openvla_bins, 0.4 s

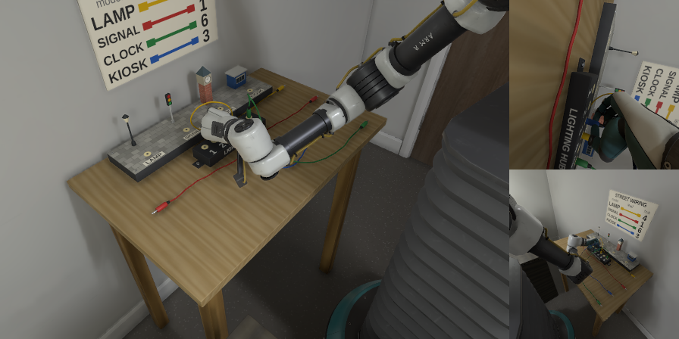R -81 -111 972, 16 -24 96, -98 -14 13, 0, tips 15 38 106, 18 58 108, 6 45 63, -10 43 56, -22 42 51. Base. Camera 633, -1 -73 -69

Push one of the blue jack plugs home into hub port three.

128 127 127 128 128 128 0 128 128 128 128 128 128 128 128 128 128 128 128 128 128 128 128 128 128
